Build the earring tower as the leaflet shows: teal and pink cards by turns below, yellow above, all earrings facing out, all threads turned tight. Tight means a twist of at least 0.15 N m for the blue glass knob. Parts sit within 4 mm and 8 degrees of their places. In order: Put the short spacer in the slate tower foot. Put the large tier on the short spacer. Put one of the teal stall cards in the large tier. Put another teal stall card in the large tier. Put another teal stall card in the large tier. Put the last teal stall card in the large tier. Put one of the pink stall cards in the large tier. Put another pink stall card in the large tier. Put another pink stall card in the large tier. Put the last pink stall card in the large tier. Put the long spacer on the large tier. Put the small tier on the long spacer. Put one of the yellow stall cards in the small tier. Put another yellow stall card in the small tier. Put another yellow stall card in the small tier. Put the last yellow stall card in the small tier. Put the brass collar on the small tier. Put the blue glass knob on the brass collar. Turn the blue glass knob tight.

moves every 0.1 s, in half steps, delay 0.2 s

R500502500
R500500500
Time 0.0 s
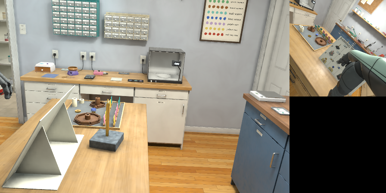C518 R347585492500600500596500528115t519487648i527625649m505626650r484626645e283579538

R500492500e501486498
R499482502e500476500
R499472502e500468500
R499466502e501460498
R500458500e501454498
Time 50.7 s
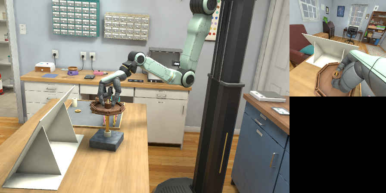C518 R464599520501588453400500496012t520534648i521578650m508554576r487552567e562579594

R502578501
R502574501
R502566501499500502500
R502546501
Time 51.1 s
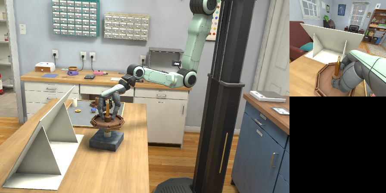C518 R464614520502588453400500495012t520534648i521578650m508554576r487552567e565580596

R502526501
R502512501
hold
hold
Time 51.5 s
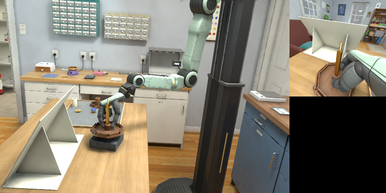C518 R464625520502588452400499495012t520534648i521578650m508554576r487552567e567580597

hold
Rt501506499i501494499
Rt501500500i500499500
Rt500499500i500501500
hold
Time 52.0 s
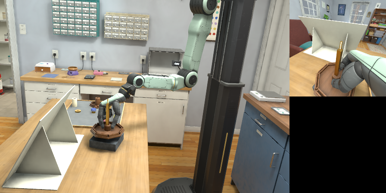C518 R464625520501588452400499495013t520534648i521579650m508554576r487552567e567580597

Rt500499500
Rt500499500i500501500
R500500500t500495500i499505500m500500501r500500501
Rt500494500i499507499m500499506r500498505
Ri499505499m500498509r500499506
Ri499502500m500498509r500499506
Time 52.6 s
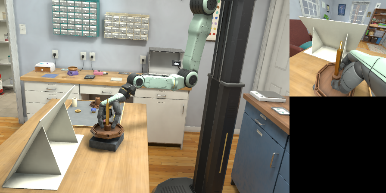C518 R464625520502588452400499495019t520530648i520583650m508554576r487552568e567580597

R499490504m500500507r500499506
R499472516t499499500m500500503r500498505
R497462539t499503500i500497500m499501503r500498504
R496464570498502499500t500507500i501494500
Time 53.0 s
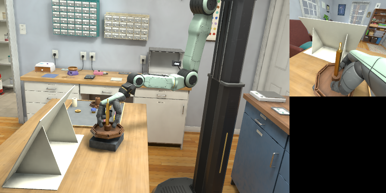C518 R464624521501588452400499495024t520527648i519587650m508552587r487550576e567580597

R492476596497506498500t500510500i501491500
R490490617495506497500t500510500i501490500r500500501
R489500626492506497500t499500500i500497500
R487504625494508498500t500504499i501494498m500500498r500501498
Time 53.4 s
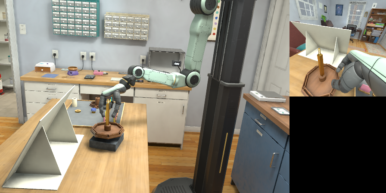C518 R463617538501587451400500498012t520535648i520580650m508552589r487548579e571581601

R488506623495508497500t500500501i500497500m500500501r500501500
R490508621495508497500t500502501m500500501r500500501
R490508621494508498500t500499500i500501500m500500501r500499501
R488508623494506498500t501508498i501493498m500500498r500500498
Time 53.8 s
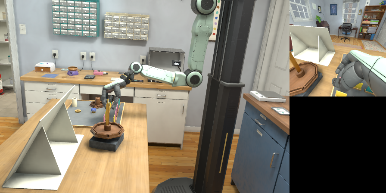C518 R460617566500584446400502503007t519537649i521574650m508552589r487549579e576581603

R488506623497506498500t500501500i500499500m501500500r499500500
R487508625497508498500r500500501
R487508629495508497500m500500501
R487506629495508497500t500499500
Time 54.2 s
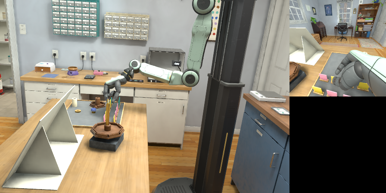C518 R458618590498582442400503508001t520542648i522571649m508552589r486549579e573581605

R488506627494508498500
R488508627494506498500
R488510627497506498500
R488512623497506498500
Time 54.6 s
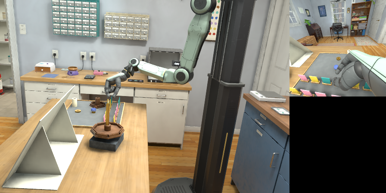C518 R455620621495578437401505514005t520539649i521573650m508552589r487548580e564580611

R490516610497506498500
R493526585498506499500
R496534555500504500500
R499534526
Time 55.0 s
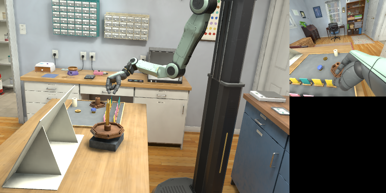C518 R453623647493575434402506518005t520539649i521573650m508552589r487548580e553575625

R499526504
R498514499
hold
R500500500
